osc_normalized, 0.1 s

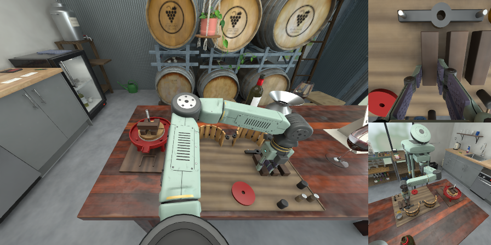R 539 -362 38, 0 0 -100, -2 -100 0, 27. Base. Head 0 40. Camera 241 0 554, 77 0 -64, 0 -100 0

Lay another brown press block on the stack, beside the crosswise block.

[0.003, 0.000, 0.053, 0.000, 0.000, 0.000, 0.73, 0.000, 0.000, 0.000, 0.000, 0.000]
